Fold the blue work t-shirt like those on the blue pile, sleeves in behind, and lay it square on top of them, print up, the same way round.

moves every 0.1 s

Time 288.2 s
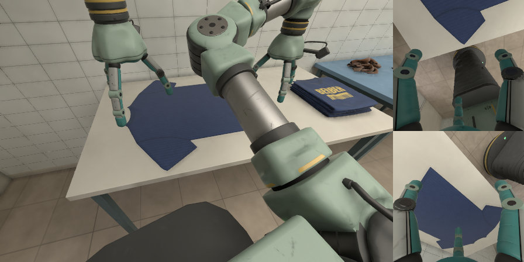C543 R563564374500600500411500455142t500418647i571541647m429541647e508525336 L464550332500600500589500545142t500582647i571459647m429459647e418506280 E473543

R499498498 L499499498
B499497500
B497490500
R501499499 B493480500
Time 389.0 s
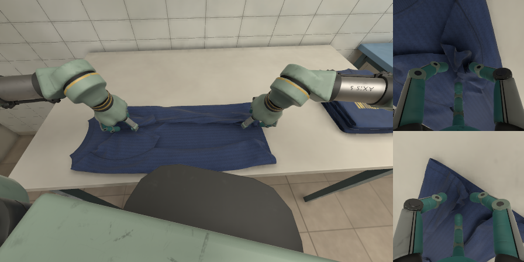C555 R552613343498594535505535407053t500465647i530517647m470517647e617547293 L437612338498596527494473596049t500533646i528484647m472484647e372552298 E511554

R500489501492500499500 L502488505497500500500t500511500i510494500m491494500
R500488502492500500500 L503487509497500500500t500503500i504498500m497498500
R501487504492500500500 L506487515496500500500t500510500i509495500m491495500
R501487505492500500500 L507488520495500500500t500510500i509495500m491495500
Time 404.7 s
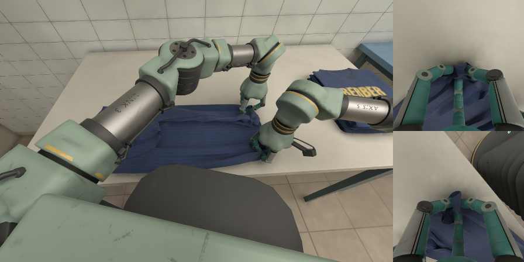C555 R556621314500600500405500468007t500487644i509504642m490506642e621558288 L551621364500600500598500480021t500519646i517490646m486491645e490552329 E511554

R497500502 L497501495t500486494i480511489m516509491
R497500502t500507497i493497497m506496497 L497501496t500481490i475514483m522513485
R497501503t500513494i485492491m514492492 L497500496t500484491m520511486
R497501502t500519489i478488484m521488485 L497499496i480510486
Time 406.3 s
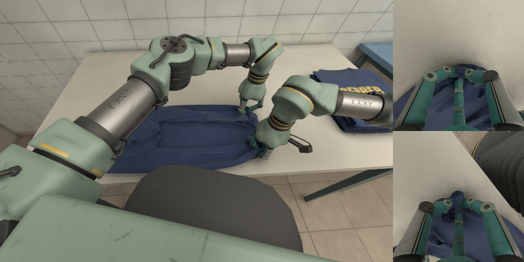C555 R552619315500600500405500468005t500488645i508504643m491506643e618557291 L548619362501600500598499480004t500511644i508496643m491496643e484550331 E511554

R478475496m521487484 L477475499500500494500
R476476496500500498500 L476475499500500494500
R476476495 L476476499500500494500
R475476496500500498500 L475476500500500494500
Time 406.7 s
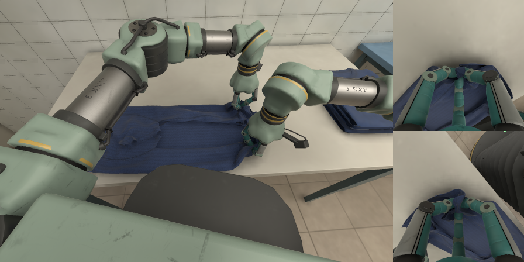C555 R545611314502600500405502468005t500488645i508504643m491506643e612552297 L541611362508600501598492480004t500511644i508497643m491496643e470545336 E511554

R474475496 L474475500500500494500
R472475495500500498500 L472474500500500493500
R473475495500500498500 L472475500500500493500
R481482496 L480482499t500483490
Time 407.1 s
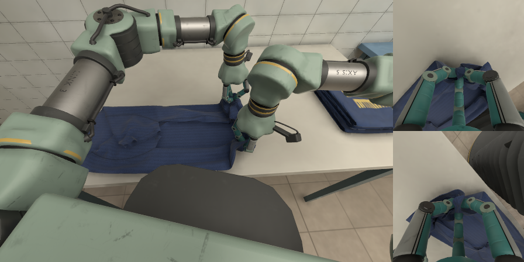C555 R536602313504600500405504468005t500488645i508504643m491506643e602546303 L532602362517599501597484480004t500511644i508497643m491496643e455541338 E511554

R490491498 L490491499500500498500
hold
hold
hold
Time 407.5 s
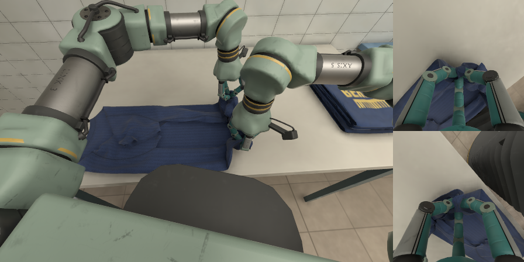C555 R534600312505600500405505468005t500488645i508504643m491506643e600544305 L530600362518598501596482480004t500511644i508497643m491496643e452540338 E511554

hold
hold
hold
hold
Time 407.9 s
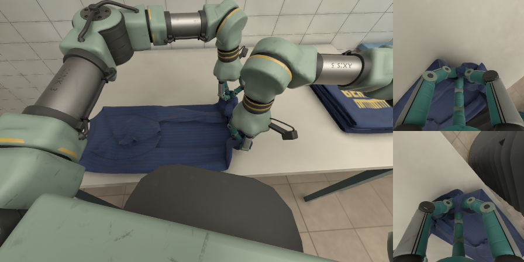C555 R534600312505600500405505468005t500488645i508504643m491506643e600545305 L530600362518598501596482480004t500511644i508497643m491496643e452540338 E511554

hold
R490490497500500499500 L489490499500500497500
R479481496 L479481499500500495500
R470473495501500498500 L469474500501500492500
R467473495500501497500 L467473500501500492500
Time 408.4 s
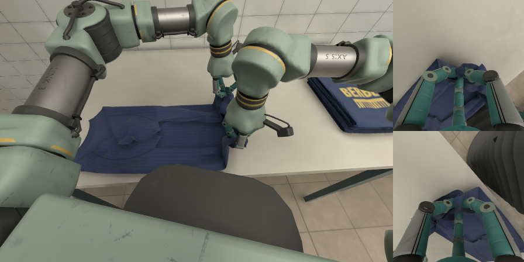C555 R528596312506600500405506468005t500488645i508504643m491506643e594541308 L524595362523597501595478480004t500511644i508497643m491496643e444538338 E511554

R468473495500500497500 L467474500500500492500
R469474495500500498500 L470473499500500492500
R470474495500500498500 L470474499500500492500
R471475494500500498500 L471474499501500492500
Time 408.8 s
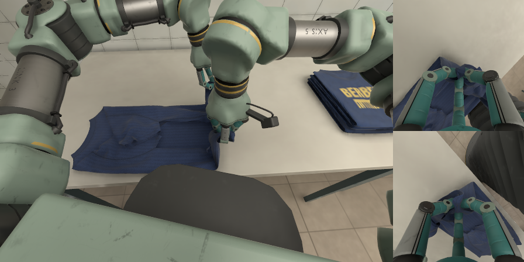C555 R518586310509600500406509468005t500488645i508504643m491506643e581533311 L514586362533594502593468480004t500511644i508497643m491496643e429537336 E511554

R470475495500500498500 L470475499500500493500
R471475495501500498500 L470475499500500493500
R471476495 L471476499500500493500
R472477495500500498500 L472477499500500493500
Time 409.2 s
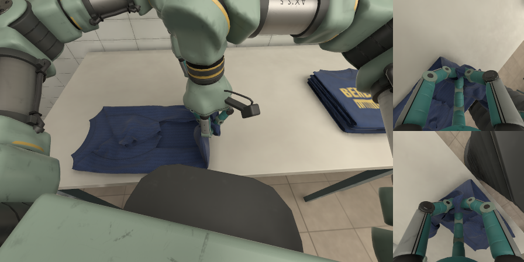C555 R507578309512599501406512468005t500488645i508504643m491506643e569526313 L503578362542591503589460480004t500511644i508497643m491496643e416536332 E511554

R473478495 L474478499500500493500
R474478496500500498500 L474478498500500493500
R476479497 L475479498501500494500
R477480497501500498500 L477480497501500494500
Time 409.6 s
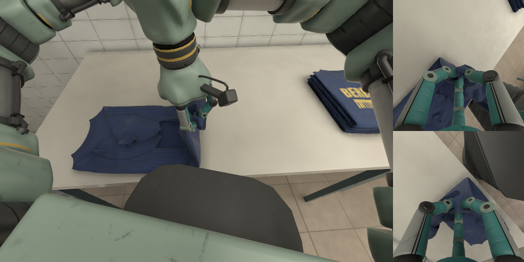C555 R497570308515599500406514468005t500488645i508504643m491506643e558519311 L494570362549587503585452480004t500511644i508497643m491496643e406536327 E511554

R478481498 L479481497500500495500
R480482497 L480482497500500495500
R482484498500500499500 L481484498500500495500
R484486498 L484486498500500495500
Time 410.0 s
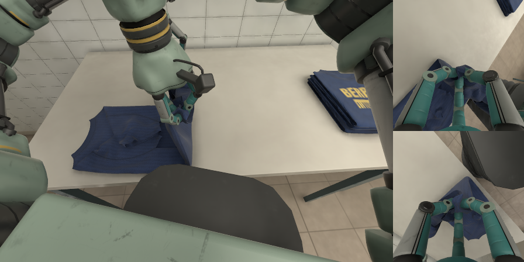C555 R490564307516599501406516468005t500488645i508504643m491506643e550513309 L486564362555584503582447479004t500511644i508497643m491496643e398536323 E511554

R489490498 L490490498
hold
L500498499
R502499499
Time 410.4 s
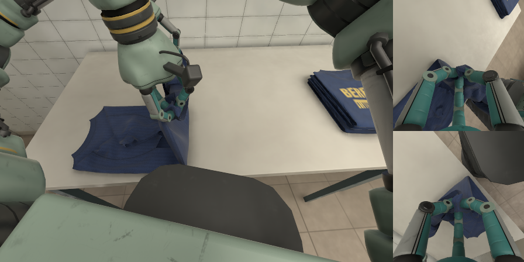C555 R487562307517599501407516468005t500488645i508504643m491506643e547511308 L484562362557582503580444480004t500511644i508497643m491496643e396537321 E511554

hold
hold
hold
R501499498 L502499498
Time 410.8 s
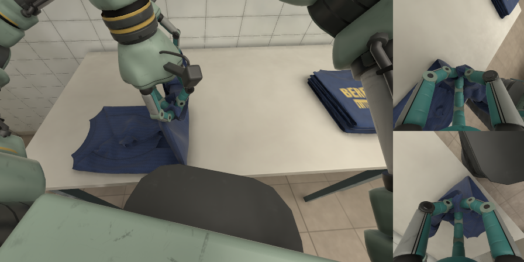C555 R487562307517599501407516468005t500488645i508504643m491506643e547511308 L483562362557582503581444480004t500511644i508497643m491496643e396537321 E511554

R502499498
hold
L502498499
hold
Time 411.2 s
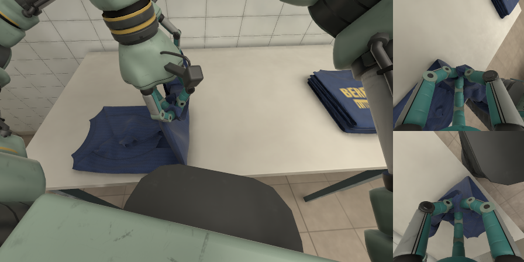C555 R487562307517599501407516468005t500488645i508504643m491506643e547511308 L484562362557582503581444480004t500511644i508497643m491496643e396537321 E511554

L501498499501500500500
hold
hold
hold
R502499499
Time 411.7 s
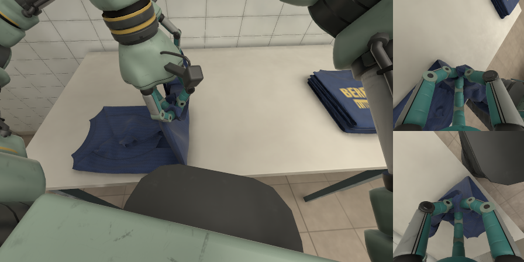C555 R487562307517599501407516468005t500488645i508504643m491506643e547511308 L484562362557582504581445479004t500511644i508497643m491496643e396537321 E511554

L502499499 B500501500
R503499499 B499502499
R503499499 L503499499 B499503499
R503498499 L503498499 B498503499
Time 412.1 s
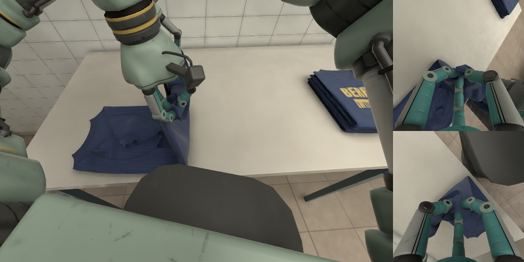C555 R488562307517599501407516468005t500488645i508504643m491506643e548511308 L484562362557582504581445479004t500511644i508497643m491496643e397537321 E511554

R504498499 L504498499 B498504499
R505498500 L504498499 B498504498
R506499499500499499500 L504498499500499500500 B498505498
R506499500 L505499500 B498505498
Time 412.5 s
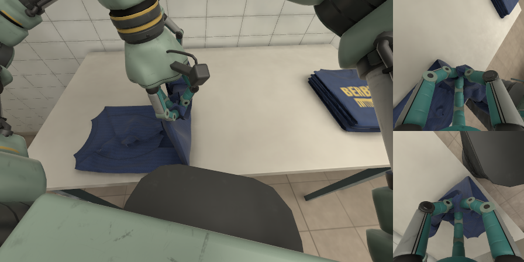C555 R489562308517598501407517468005t500488645i508504643m491506643e549511308 L486562362557582504581445480004t500511644i508497643m491496643e397537322 E511554

R506499500 L506499500 B498506498
R507499500 L506499500 B497506497
R508499501 L507498501 B497507497
R508499500500499501500 L507498500500499500500 B496508497
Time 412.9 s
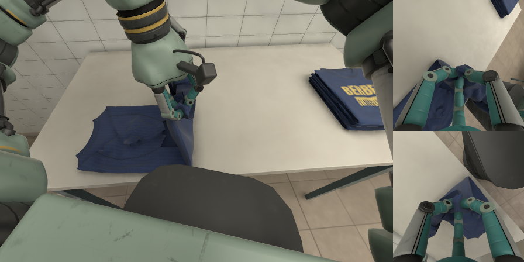C555 R492562308518598501407517468005t500488645i508504643m491506643e551511308 L488562363557582504581445480004t500511644i508497643m491496643e399536323 E511554

R509498500 L507498501 B496509497
R509499501500499500500 L507499501 B496509497
R509498501 L507498501500499500500 B496509497
R510499502500499500500 L509499501 B496510497
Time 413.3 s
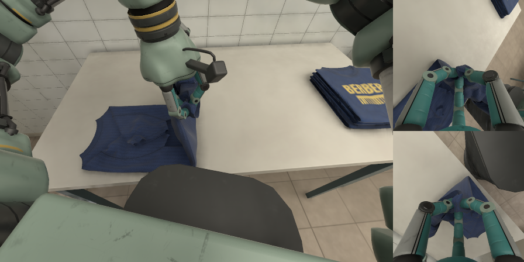C555 R495562309517598501407517466005t500488645i508504643m491506643e554511308 L490562364557582504581444481004t500511644i508497643m491496643e401536324 E511554

R511499501 L509499501501499500500 B496510496
R511499501500499500500 L509499501501499500500 B495511496
R512499502 L509499502 B495511495
R512498501500499500500 L510498501500499500500 B495512495
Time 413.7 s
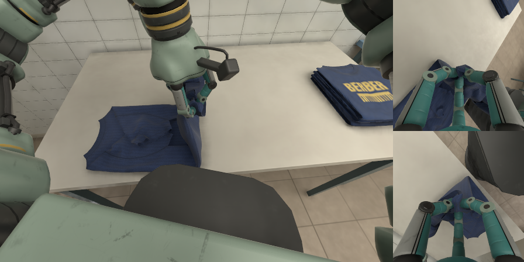C555 R498562310517599501408517465005t500488645i508504643m491506643e558511308 L493562365557582506581445482004t500511644i508497643m491496643e403536325 E511554

R512498502 L510498501500499500500 B495512495
R513499503500499500500 L511498502500499500500 B494513496
R513499502 L511498502500498500500 B494513495
R513499502500498500500 L511498502 B494513495
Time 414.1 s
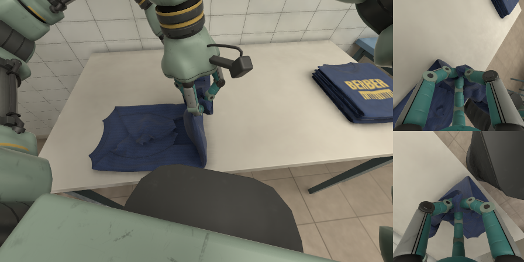C555 R502562312517599501408516464005t500488645i508504643m491506643e562511308 L496562366557582506581444483004t500511644i508497643m491496643e406536327 E511554

R514498502 L512499502 B494514495
R515499503 L512499503500499500500 B494514495
R514499503501499500500 L512499503 B494514494
R514499503 L512498503500498500500 B493515494
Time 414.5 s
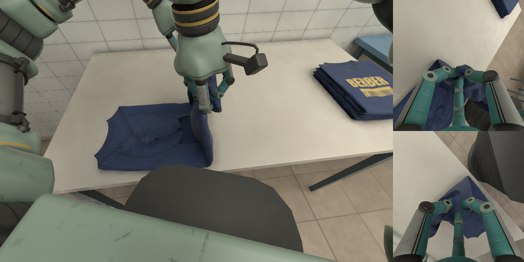C555 R507562313517599502409516463005t500488645i508504643m491506643e567511307 L501562367557582507582444484004t500511644i508497643m491496643e410535328 E511554

R515498503500498500500 L513498502 B493516495
R515498503 L512498502501498500500 B493516495
R515499503500498499500 L512498503 B493515494
R516499504 L514499504 B493516494
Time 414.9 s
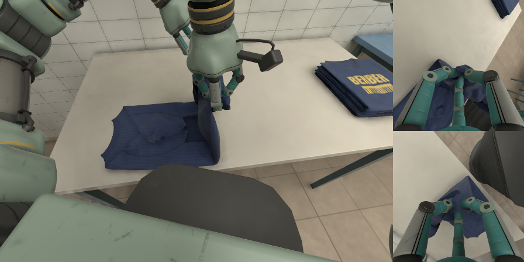C555 R512562315517599502409516461005t500488645i508504643m491506643e571510306 L504562369557582508582444486004t500511644i508497643m491496643e413535330 E511554

R517499504 L514499504500499500500 B493516494
R516498504500499500500 L514499503500498500500 B493516494
R516499504500498500500 L512499504 B493516494
R516499504 L514498503500498500500 B493517494
